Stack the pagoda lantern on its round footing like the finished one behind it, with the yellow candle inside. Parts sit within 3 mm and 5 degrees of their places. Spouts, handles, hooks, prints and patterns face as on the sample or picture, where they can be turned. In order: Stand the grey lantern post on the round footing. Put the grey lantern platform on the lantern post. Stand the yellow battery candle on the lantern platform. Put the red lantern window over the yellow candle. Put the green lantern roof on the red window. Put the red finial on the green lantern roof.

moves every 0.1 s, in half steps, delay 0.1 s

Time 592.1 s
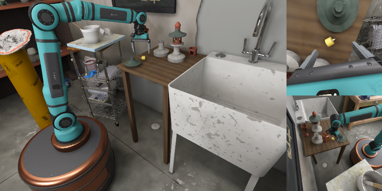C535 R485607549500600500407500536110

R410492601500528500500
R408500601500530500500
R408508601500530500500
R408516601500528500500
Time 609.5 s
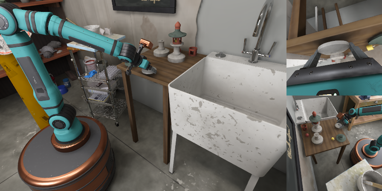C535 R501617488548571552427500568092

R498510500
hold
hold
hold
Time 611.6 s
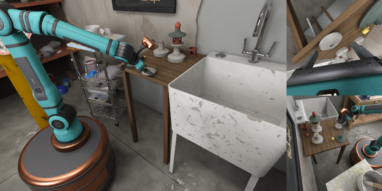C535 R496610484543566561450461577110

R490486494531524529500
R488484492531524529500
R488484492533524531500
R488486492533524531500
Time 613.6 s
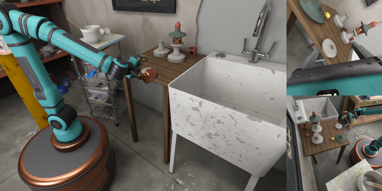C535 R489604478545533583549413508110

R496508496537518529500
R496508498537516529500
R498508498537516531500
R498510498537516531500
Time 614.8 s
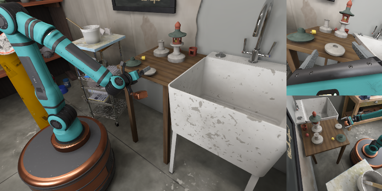C535 R490610477558505581576461448110

R506514506543510524500
R508516508541510525500
R510514510539510523500
R508512508531508517500
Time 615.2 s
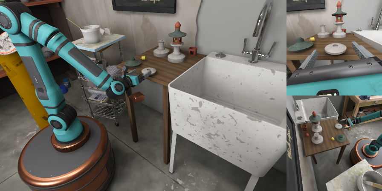C535 R491613478564494577576488436110

hold
R500502502
hold
hold
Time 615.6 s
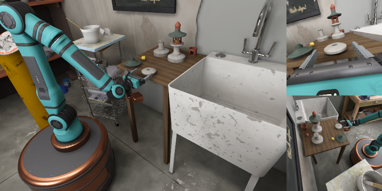C535 R492614479566490574575500433110

hold
R502498506
R508500512
R517504523
R525506529500498502500
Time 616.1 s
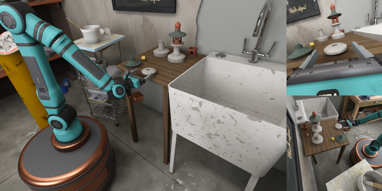C535 R493615480566490574575500434110

R527508535
R527508535
R525506533
R521504527
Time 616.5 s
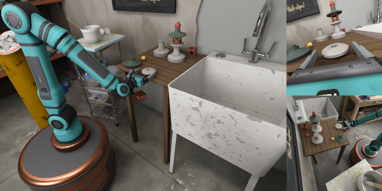C535 R498616486566490575575500434110

R515502519
R508500512
hold
R500498504
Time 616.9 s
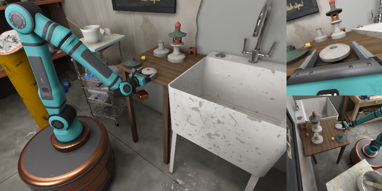C535 R501617488566490575575500434110

hold
R498498502500500500473
hold
hold
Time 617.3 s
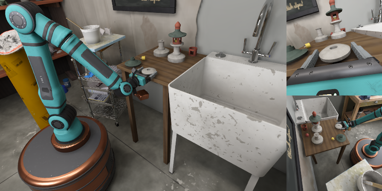C535 R501617489566490575575500434092

hold
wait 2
R498480500498500500500
R498464500494500502500
R496442500482500499500
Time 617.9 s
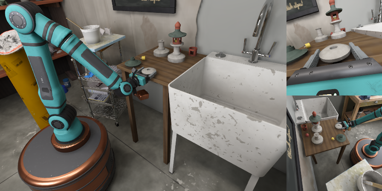C535 R501616489566491575575500434091

R496430500470498495500
R496426500460498489500
R496428502455496484500
R496430504455494478500
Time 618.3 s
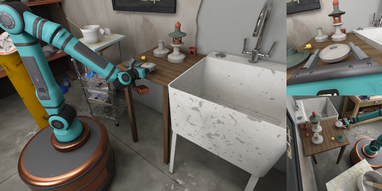C535 R501606489565501576576488436091

R496434506457492474500
R496438506459490471500
R494440508461490469500
R494442510463488467500
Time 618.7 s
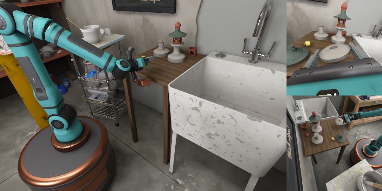C535 R501597490562511578575463445091

R495444514465488465500
R495448518467488463500
R497452522467488461500
R497454526469486461500
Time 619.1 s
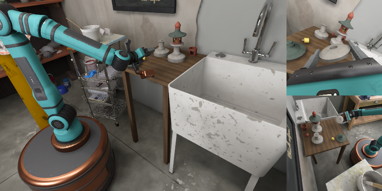C535 R500588492559515579569440460091

R497456528471486459500
R497460532471486459500
R497464536472488457500
R497468538472488457500
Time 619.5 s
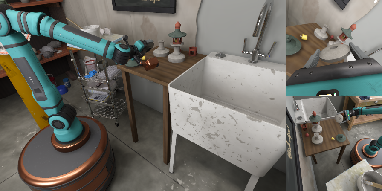C535 R500582497557516581555420477091

R499474540473488459500
R500478542473486459500
R502480544473486459500
R502484544472486457500
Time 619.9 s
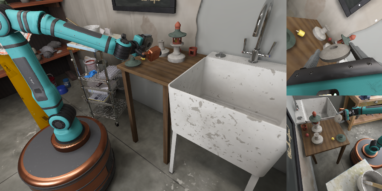C535 R501578504554516582534406497091

R502486544474488457500
R502488542474488455500
R502488544474488457500
R504490544474488457500
